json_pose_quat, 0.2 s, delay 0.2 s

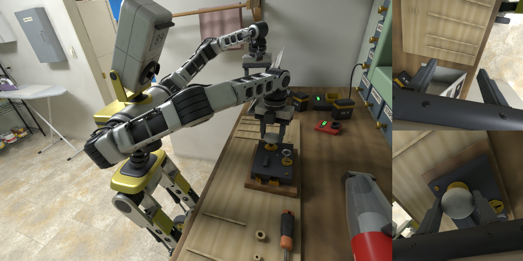R 506 54 115, -1 0 -100, 94 -33 -1, 51. L 434 310 220, 0 0 -100, -100 9 0, 70. Base. Camera 491 -573 539, -33 79 -52, 94 31 -14
{"right": {"position": [0.506, 0.054, 0.115], "rotation": [0.002, -0.817, -0.577, 0.003], "gripper": 0.051}, "left": {"position": [0.434, 0.310, 0.220], "rotation": [0.000, -0.675, 0.737, 0.000], "gripper": 0.070}, "base": [0.000, 0.000, 0.000]}

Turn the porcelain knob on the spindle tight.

{"right": {"rotation": [-0.001, -0.716, -0.698, -0.001], "gripper": 0.065}}
